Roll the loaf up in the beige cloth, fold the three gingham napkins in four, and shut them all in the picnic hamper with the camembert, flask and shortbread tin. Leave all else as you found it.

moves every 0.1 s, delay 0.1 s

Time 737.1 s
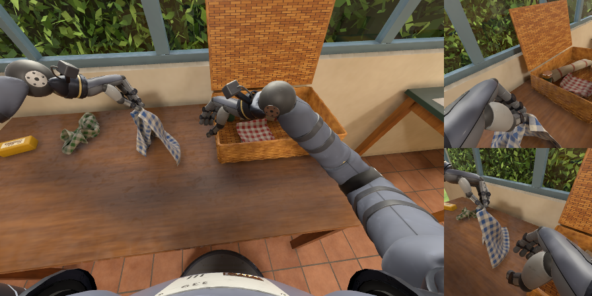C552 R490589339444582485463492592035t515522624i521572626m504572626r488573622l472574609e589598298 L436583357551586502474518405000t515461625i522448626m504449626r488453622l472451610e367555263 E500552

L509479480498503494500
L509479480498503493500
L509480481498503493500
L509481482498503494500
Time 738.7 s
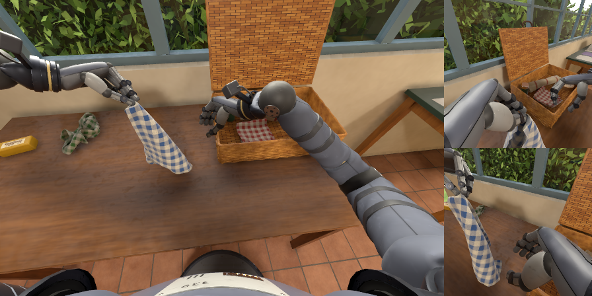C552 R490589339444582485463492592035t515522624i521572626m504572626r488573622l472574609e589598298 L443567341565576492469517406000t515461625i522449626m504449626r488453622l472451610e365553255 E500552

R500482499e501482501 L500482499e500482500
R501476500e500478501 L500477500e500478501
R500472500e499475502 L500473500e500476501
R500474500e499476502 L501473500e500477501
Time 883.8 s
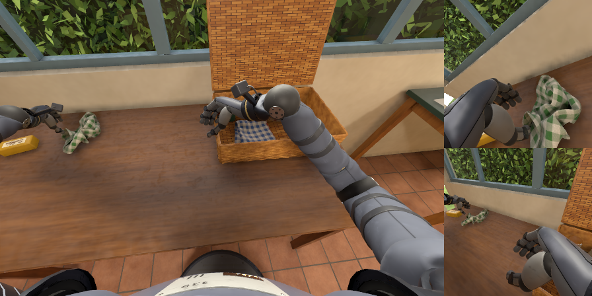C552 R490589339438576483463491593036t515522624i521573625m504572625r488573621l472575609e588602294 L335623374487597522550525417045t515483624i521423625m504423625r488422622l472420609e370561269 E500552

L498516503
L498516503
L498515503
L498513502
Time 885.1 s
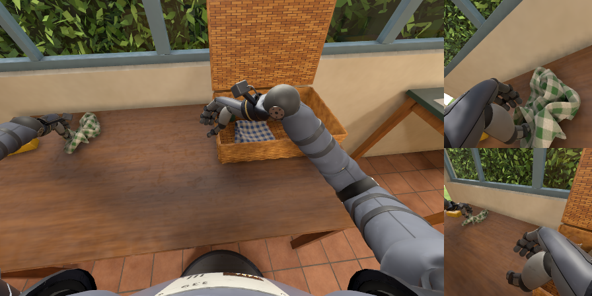C552 R490589339438576483463491593036t515522624i521573625m504572625r488573621l472575609e588602294 L333635377487597522551526418037t515479624i521427625m504426625r488426622l472425609e374566275 E500552

Lt500496500i500504500m500504500r500506500l500505500
Lt500496500i500504500m500504500r500506500l500505500
Lt500496500i500504500m500504500r500506500l500505500
Lt500496500i500504500m500504500r500506500l500505500
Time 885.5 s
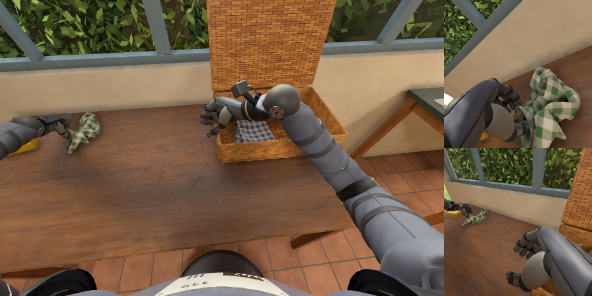C552 R490589339438576483463491593036t515522624i521573625m504572625r488573621l472575609e588602294 L333635377487597522551526418029t515475624i521432625m504431625r488433622l472430609e374566275 E500552

Lt500495500i500504500m500504500r500506500l500505500
Lt500495500i500505500m500504500r500506500l500506500
Lt500495500i500505500m500504500r500506499l500506500
Lt500495500i500505500m500504500r500506499l501506500
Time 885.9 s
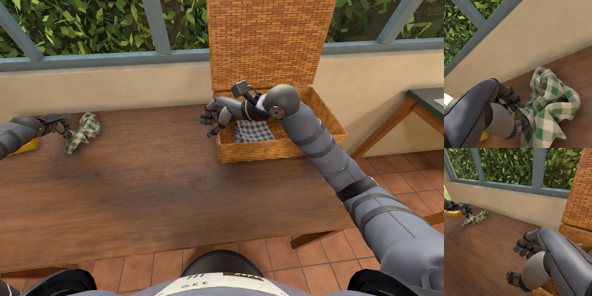C552 R490589339438576483463491593036t515522624i521573625m504572625r488573621l472575609e588602294 L333635377487597522551526418018t515470624i521437625m504436625r488441622l472437609e374566275 E500552

Lt500495500i500505500m500504500r500506500l501506500
Lt500495500i500505500m500504500l500506500
Lt500495500i500505500m500504500r500505500l500506500
Lt500495500i500505500m500504500r500505500l500506500
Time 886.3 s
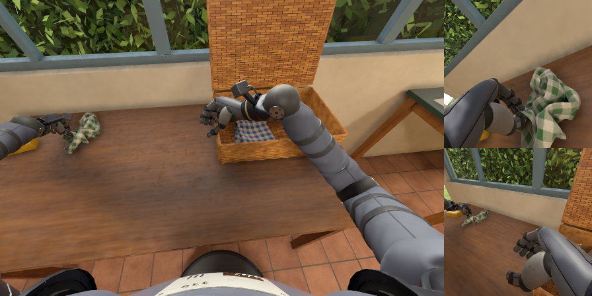C552 R490589339438576483463491593036t515522624i521573625m504572625r488573621l472575609e588602294 L333635377487597522551526418005t515463625i521444625m504441625r488448622l472446609e374566275 E500552

Lt500495500i500505500m500505500
Lt500494500i500506499m500505500
Lt500493499i500507498m500505500
Lt500496499m500506500
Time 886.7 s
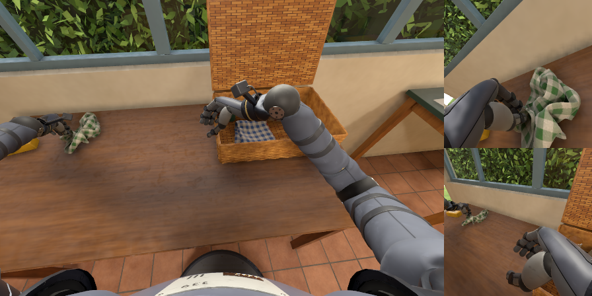C552 R490589339438576483463491593036t515522624i521573625m504572625r488573621l472575609e588602294 L333635377487597522551526418000t515461626i521447626m504446626r488453622l472451610e374566275 E500552

Lt500497498i499503499m500507499
Lt500492497i499505498m500503498
Lt501483495i499508497m500503497
Lt502475492i499512496m501504497
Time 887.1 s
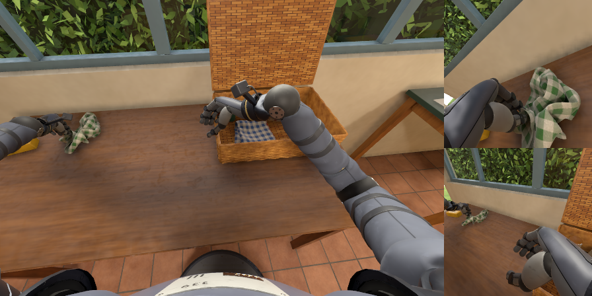C552 R490589339438576483463491593036t515522624i521573625m504572625r488573621l472575609e588602294 L333635377487597522551526418000t515462626i521448626m504448626r488453622l472451609e374566275 E500552

Lt502474490i498513495m501507497
hold
Lt502475490
Li500515494
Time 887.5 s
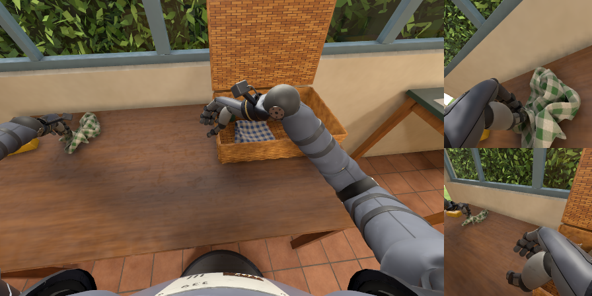C552 R490589339438576483463491593036t515522624i521573625m504572625r488573621l472575609e588602294 L333635377487597522551526418000t514460626i519447626m504448626r488453622l472451609e374566275 E500552

hold
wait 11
L501498500
L502496499500501500500
L504489497500502499500
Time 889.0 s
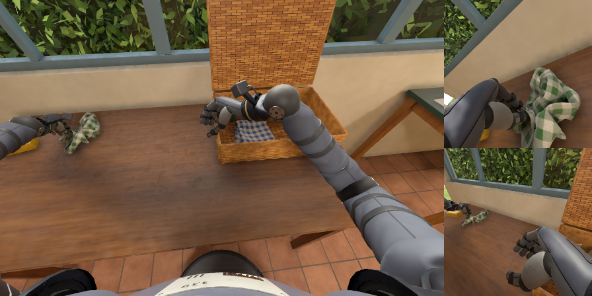C552 R490589339438576483463491593036t515522624i521573625m504572625r488573621l472575609e588602294 L333634377487597522551526418000t515460626i522447626m504447627r488453622l472451609e374566275 E500552

L505483496500502498500
L507479495501502497500
L508477495501503496500
L508477495501503496500
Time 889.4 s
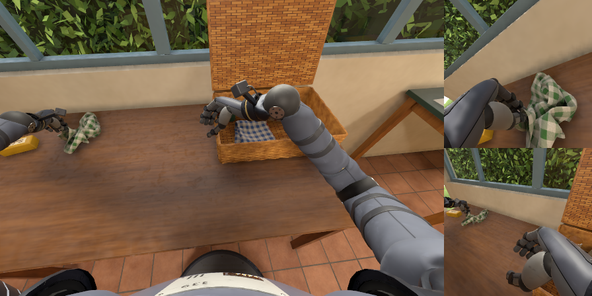C552 R490589339438576483463491593036t515522624i521573625m504572625r488573621l472575609e588602294 L335627375491597524549525417000t515460626i522447626m504447627r488453622l472451609e371563270 E500552

L508477495501503497500
L508476495501503497500e494487487
L508476495500503497500
L508477495500503496500
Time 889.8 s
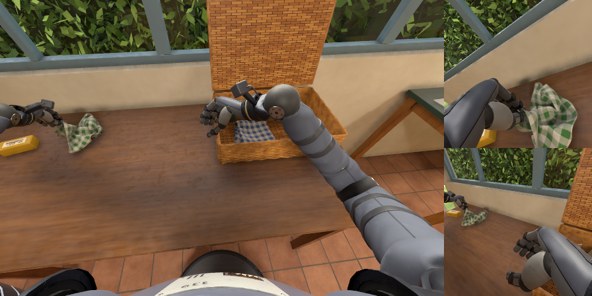C552 R490589339438576483463491593036t515522624i521573625m504572625r488573621l472575609e588602294 L339617373496597525546524415000t515460626i522447626m504447627r488453622l472451609e368558265 E500552

L509478495501503496500
L511478495501504496500
L513479493501504496500
L519482492501504496500
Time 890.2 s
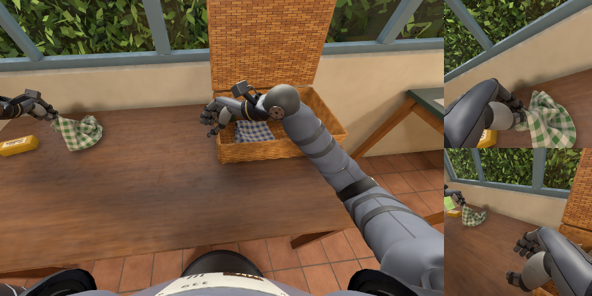C552 R490589339438576483463491593036t515522624i521573625m504572625r488573621l472575609e588602294 L344607371503596526543522413000t515460626i522447626m504447627r488453622l472451609e366555260 E500552

L523484491501505496500
L525485490501506495500
L525485490501506495500
L526485491501506495500
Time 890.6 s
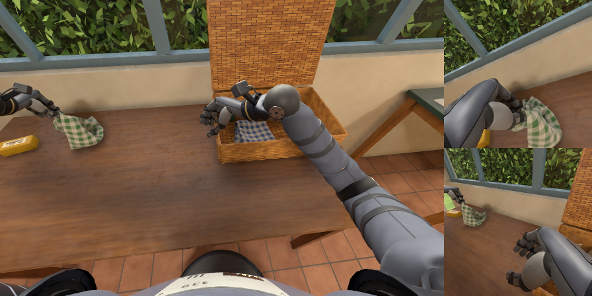C552 R490589339438576483463491593036t515522624i521573625m504572625r488573621l472575609e588602294 L353600367511596528538521410000t515460626i522447626m504447627r488453622l472451609e365554253 E500552

L526485490501506495500
L526485490501506494500
L525485490501506494500
L525485491501506495500
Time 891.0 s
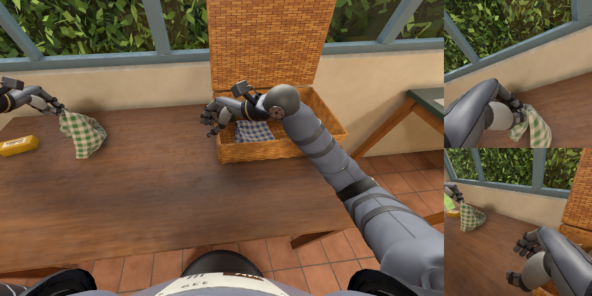C552 R490589339438576483463491593036t515522624i521573625m504572625r488573621l472575609e588602294 L365594363521594528532520407000t515460626i522447626m504447627r488453622l472451609e363553247 E500552

L525485491501506495500
L526485490501506495500
L526485490501506495500
L526485490501506495500
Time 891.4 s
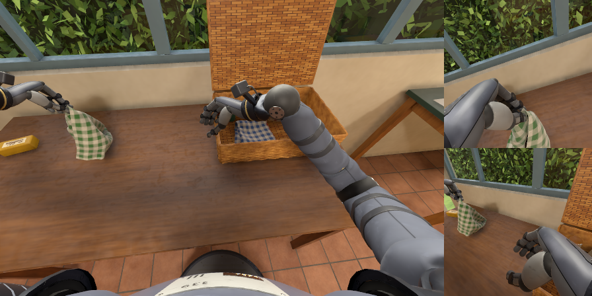C552 R490589339438576483463491593036t515522624i521573625m504572625r488573621l472575609e588602294 L376588359529592527525520405000t515460626i522447626m504447627r488453622l472451609e363552243 E500552

L526486490501506495500
L525485491501505495500
L526485491501506495500
L526486490501506495500
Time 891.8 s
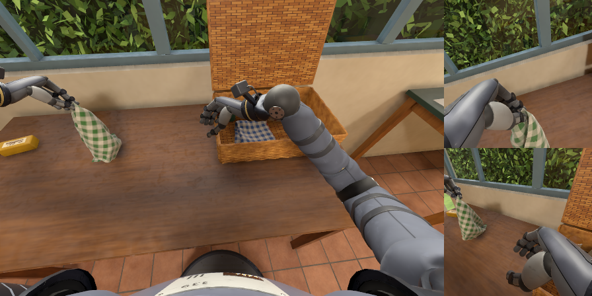C552 R490589339438576483463491593036t515522624i521573625m504572625r488573621l472575609e588602294 L387581355538589526519520404000t515460626i522447626m504447627r488453622l472451609e363551240 E500552

L525485490501506495500
L525485490501506494500
L526487490501505495500
L526489490500505495500
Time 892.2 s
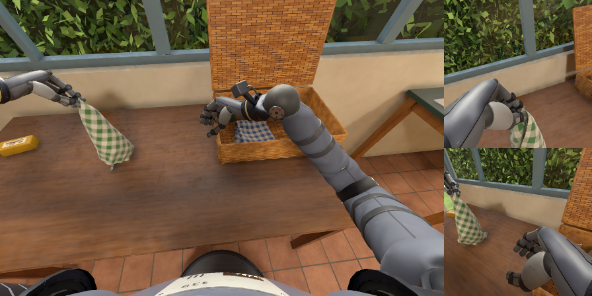C552 R490589339438576483463491593036t515522624i521573625m504572625r488573621l472575609e588602294 L399575351547585524512521403000t515460626i522447626m504447627r488453622l472451609e363551238 E500552

L525491489499505495500
L525492489499505495500
L525492488500505496500
L525492488500505496500
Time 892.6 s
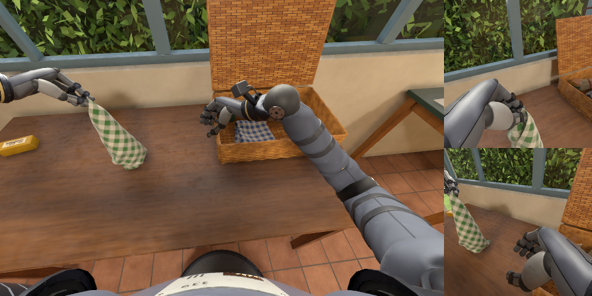C552 R490589339438576483463491593036t515522624i521573625m504572625r488573621l472575609e588602294 L410571346554582520507519402000t515460626i522447626m504447627r488453622l472451609e363551237 E500552

L525492488499505495500
L525492489499505495500
L525492489499504495500
L525492488499504495500
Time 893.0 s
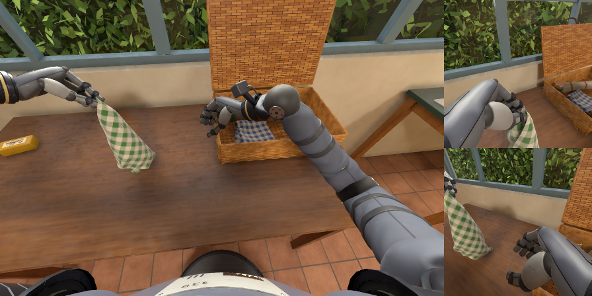C552 R490589339438576483463491593036t515522624i521573625m504572625r488573621l472575609e588602294 L420568341560579516502519402000t515460626i522447626m504447627r488453622l472451609e363550236 E500552

L525491488499505496500
L523492489500505496500
L521494491500504496500
L514496494499503497500
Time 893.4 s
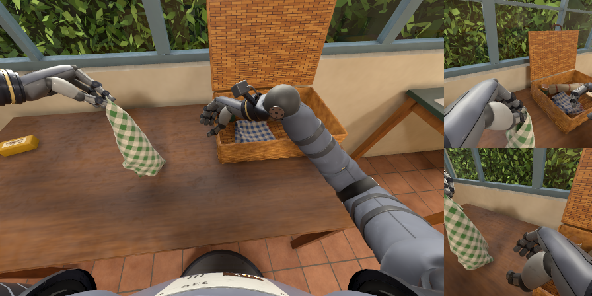C552 R490589339438576483463491593036t515522624i521573625m504572625r488573621l472575609e588602294 L431564336565575511496518402000t515460626i522447626m504447627r488453622l472451609e363550237 E500552

L507497497
hold
hold
L501500500
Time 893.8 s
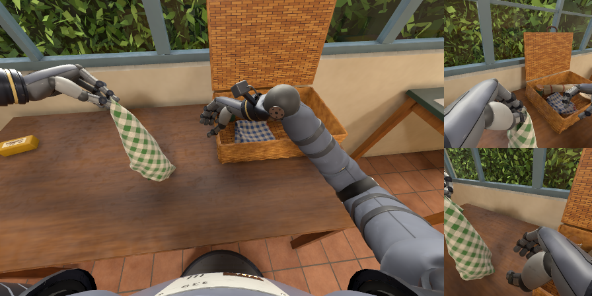C552 R490589339438576483463491593036t515522624i521573625m504572625r488573621l472575609e588602294 L434563334567573509494517402000t515460626i522447626m504447627r488453622l472451609e363550237 E500552

hold
hold
R500499500 L500499499
R500496500e500496500 L500496499e500496499
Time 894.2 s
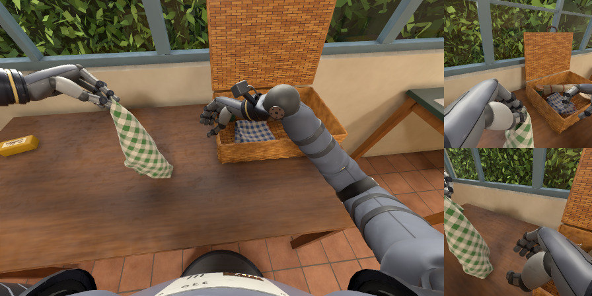C552 R490589339438576483463491593036t515522624i521573625m504572625r488573621l472575609e588602294 L435563334567573509494517402000t515460626i522447626m504447627r488453622l472451609e363550238 E500552

R500490500e500490500 L500490500e500490499
R500484500e500484499 L500484500e500483500
R501479500e500479500 L500479500e500479500
R501474499e500476502 L500474500e500478500
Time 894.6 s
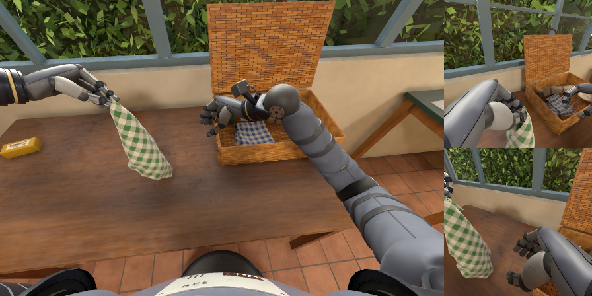C552 R490589339438576483463491593036t515522624i521573625m504572625r488573621l472575609e588604294 L435563334568573509494517402000t515460626i522447626m504447627r488453622l472451609e363552237 E500552

R500473499e499476503 L500473500e500479501
R500476500e499478501 L500476500e500480500
R500479500e500479500 L500479500e500479499
R500480500e500479499 L500479500e500479499
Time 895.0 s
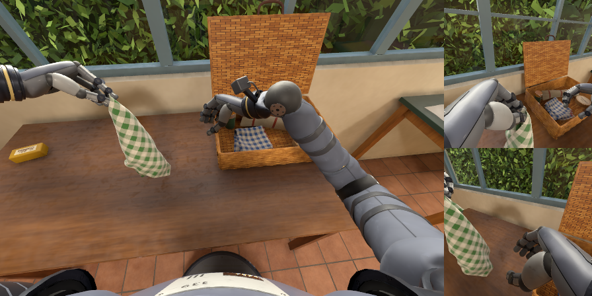C552 R491587339438576483463491593036t515522624i521573625m504572625r488573621l472575609e587603295 L435561334568573509494517402000t515460626i522447626m504447627r488453622l472451609e363552238 E500552

R500478500e500478500 L500478499e500478500
R500478500e500478500 L501477500e500478499
R500478499e500479500 L501479500e500478500
R500480500e500480499 L500479500e500479499
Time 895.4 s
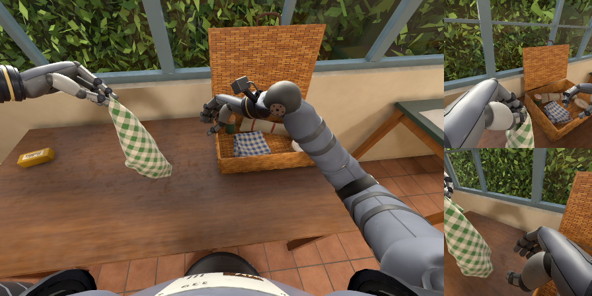C552 R490587339438576483463491593036t515522624i521573625m504572625r488573621l472575609e587603295 L435561334568573509494517402000t515460626i522447626m504447627r488453622l472451609e363552238 E500552

R500479500e500479500 L500479500e500479499
R500479500e501479500 L500479500e500479499
R500480499e501479500 L500480500e500479499
R501480500e500480499 L500480500e500480499
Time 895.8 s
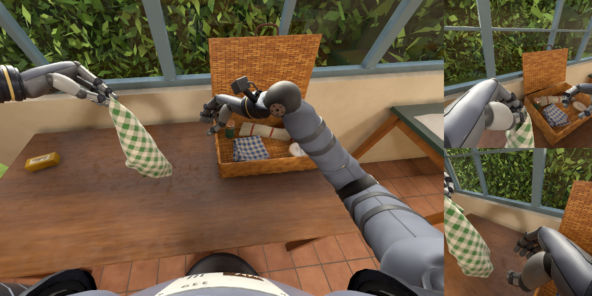C552 R490587339438576483463491593036t515522624i521573625m504572625r488573621l472575609e587602295 L435561334568573509494517402000t515460626i522447626m504447627r488453622l472451609e363550238 E500552

R501480500e500480499 L500481500e500480499
R500484500e501482497 L500483500e500479498
R500490500e501487497 L500490499e500484498
R500496500
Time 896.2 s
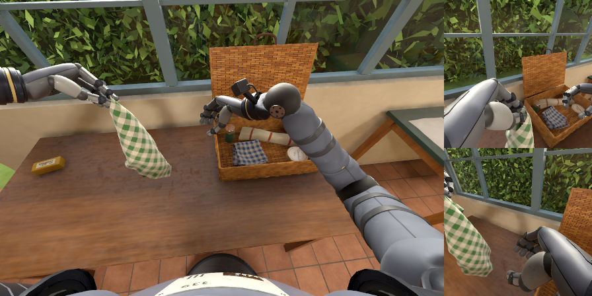C552 R490589339438576483463491593036t515522624i521573625m504572625r488573621l472575609e588603294 L434563334567573509494517402000t515460626i522447626m504447627r488453622l472451609e363551238 E500552

hold
hold
hold
hold
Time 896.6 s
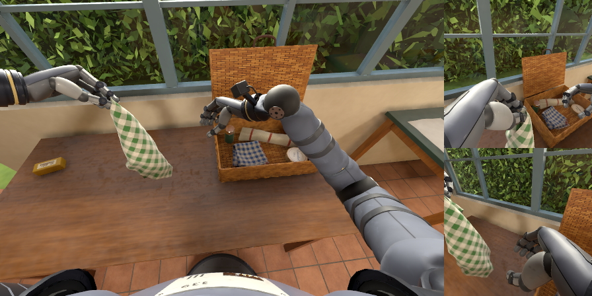C552 R490589339438576483463491593036t515522624i521573625m504572625r488573621l472575609e588603294 L434563334567573509494517402000t515460626i522447626m504447627r488453622l472451609e363550237 E500552

hold
hold
hold
hold
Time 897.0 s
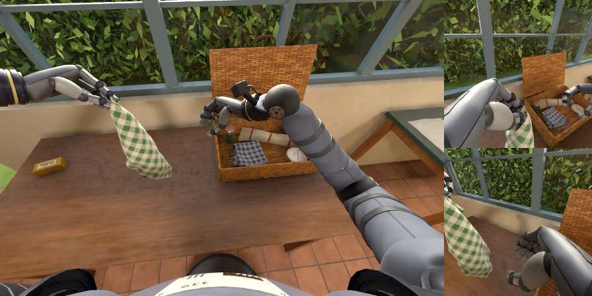C552 R490589339438576483463491593036t515522624i521573625m504572625r488573621l472575609e588603294 L434563334567573509494517402000t515460626i522447626m504447627r488453622l472451609e363550237 E500552

hold
hold
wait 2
R500501500500500501500 L501499500500501500500
R500504499499500502500 L500499500501502500500
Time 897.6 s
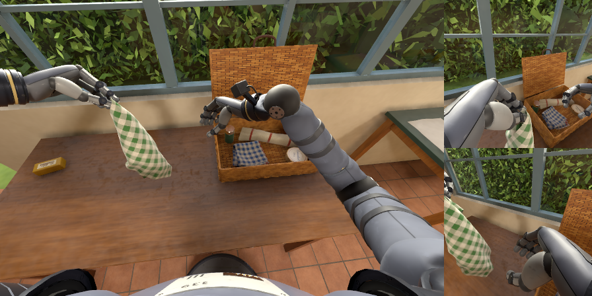C552 R490589339438576483463491593036t515522624i521573625m504572625r488573621l472575609e588602294 L435563334567573509494517402000t515460626i522447626m504447627r488453622l472451609e363550237 E500552

R499511499498501504500 L500498501501505501500
R497517498497501506500 L500497501501507502500
R496520498497501507500 L501496501501509502500
R496522497497502508500 L501496501501510502500
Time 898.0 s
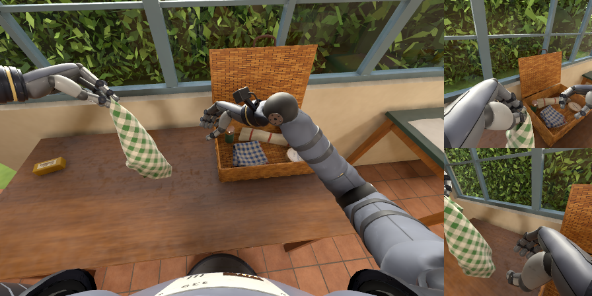C552 R490593338433572481465492593036t515522624i521573625m504572625r488573621l472575609e588606290 L435562334567574505487518402000t515460626i522447626m504447627r488453622l472451609e363550239 E500552

R496523497497502508500 L501496501501511502500
R496523497496502508500 L500496501501511502500
R497523497496502508500 L500496501501511502500
R496523497497502509500 L501496501502511502500
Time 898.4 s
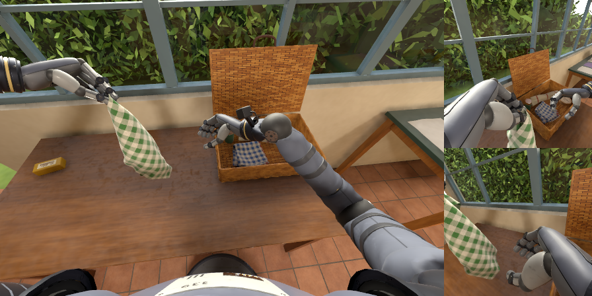C552 R488601337426564480467492594036t515522624i521573625m504572625r488573621l472575609e588614281 L435561334565576497474519405000t515460626i522447626m504447627r488453622l472451609e363551244 E500552

R496523497497502509500 L501496501502510502500
R496523497497501508500 L501496501501510502500
R496523497496501508500 L501496501501511503500
R496523498496502508500 L500497501501511503500
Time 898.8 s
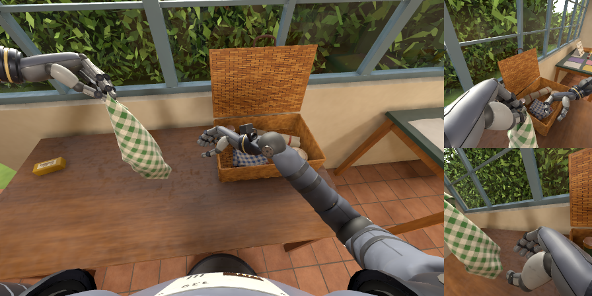C552 R485612336417552479471493595036t515522624i521573625m504572625r488573621l472575609e588620272 L435559335561578488457520412000t515460626i522447626m504447627r488453622l472451609e364551250 E500552

R496523498497502508500 L501496501501510502500
R495523497497502508500 L501496501501510502500
R495524496496502509500 L501496501502511502500
R495524496496501509500 L501496501502511502500
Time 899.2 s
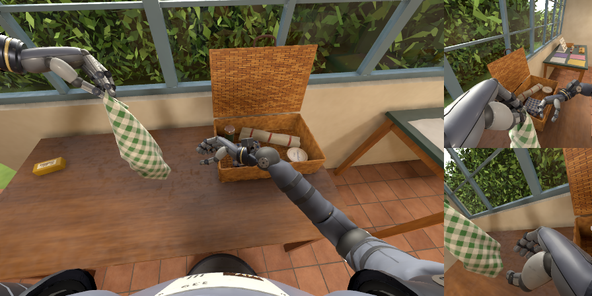C552 R483621335411540478474495597036t515522624i521573625m504572625r488573621l472575609e586624265 L435558335556581480443520420000t515460626i522447626m504447627r488453622l472451609e365551257 E500552

R496523497497501508500 L501496501501510503500
R496523498497502508500 L501496501501510503500
R496523497496502508500 L501496501501511502500
R496523497496502508500 L501496500501511502500
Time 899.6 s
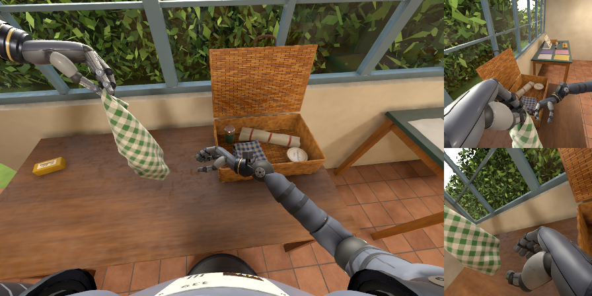C552 R481631333406528478477497597036t515522624i521573625m504572625r488573621l472575609e585626260 L435556335549583474430519431000t515460626i522447626m504447627r488453622l472451609e367551264 E500552

R496522497497502508500 L501497500501510502500
R496519497498502507500 L501497501501509502500e505495511
R497513498498501504500 L501498500501506501500
R499507499499500502500 L500498500501503501500
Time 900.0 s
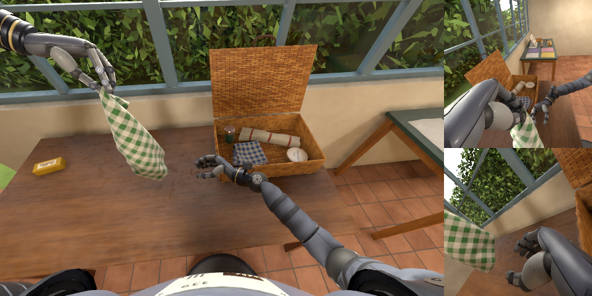C552 R479639332403517480479499598036t515522624i521573625m504572625r488573621l472575609e578630254 L435555335543585469421518441000t515460626i522447626m504447627r488453622l472451609e370550270 E500552

hold
hold
hold
hold
hold
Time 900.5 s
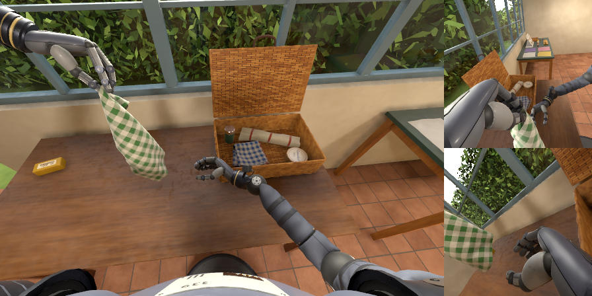C552 R479642332403514480480500598036t515522624i521573625m504572625r488573621l472575609e576631253 L435555335541585468419518445000t515460626i522447626m504447627r488453622l472451609e370549271 E500552

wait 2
R500500500
hold
L500489500
L500466500
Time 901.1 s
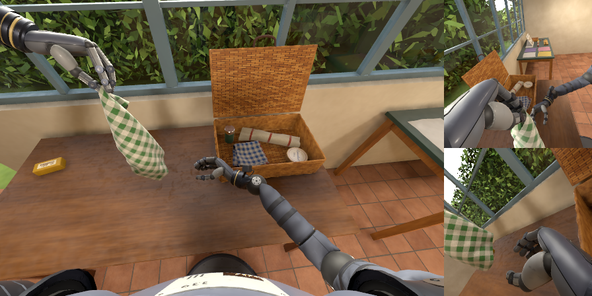C552 R479642332403514480480500598036t515522624i521573625m504572625r488573621l472575609e576630253 L435555335541585468419518445000t515460626i522447626m504447627r488453622l472451609e370549271 E500552

L501490500
L502570501
L500578500
L497475499e503491504
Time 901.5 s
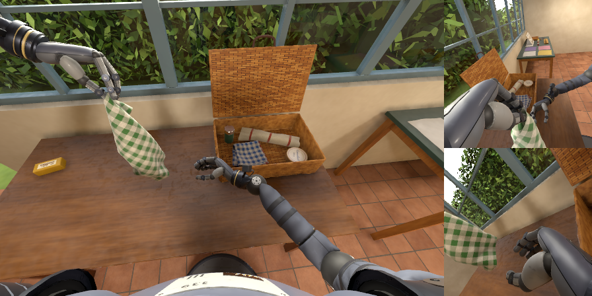C552 R478642332403513480480500598036t515522624i521573625m504572625r488573621l472575609e575630253 L435566335540585467418517444000t515460626i522447626m504447627r488453622l472451609e369551271 E500552

L498436499e506480513
L504526498e497504492
L505569498e493518484
L498489499e501498501
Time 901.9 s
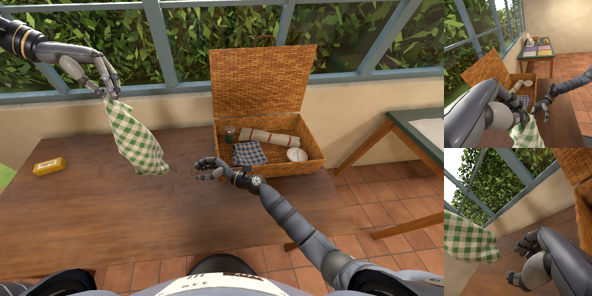C552 R478641332403513480480500598036t515522624i521573625m504572625r488573621l472575609e575630254 L435566335540586467418517445000t515460626i522447626m504447627r488453622l472451609e369550270 E500552

L495431501e508482517
L500465499e504490508
L504509498
L502515499
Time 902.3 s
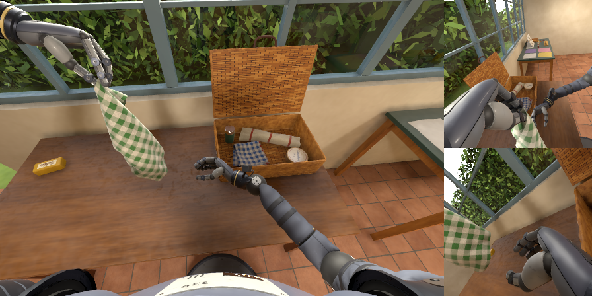C552 R479642332403514480480500598036t515522624i521573625m504572625r488573621l472575609e576630253 L435552335541586468419518445000t515460626i522447626m504447627r488453622l472451609e371548272 E500552

hold
hold
hold
hold
